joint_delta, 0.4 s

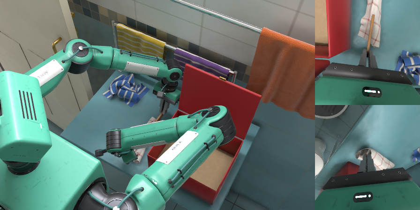R joints 86 13 -125 123 -133 73 -23, 405 -28 55, 33 0 -94, 52 83 18, 2. L joints 85 -2 -117 51 117 -79 44, 633 -37 80, -32 1 -95, 6 100 -1, 7. Torso joints 690. Base. Camera -87 -480 1328, 48 31 -82, 53 -85 -1

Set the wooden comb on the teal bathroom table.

R502503508506525493491502 L504502504500501494499498 B500500500
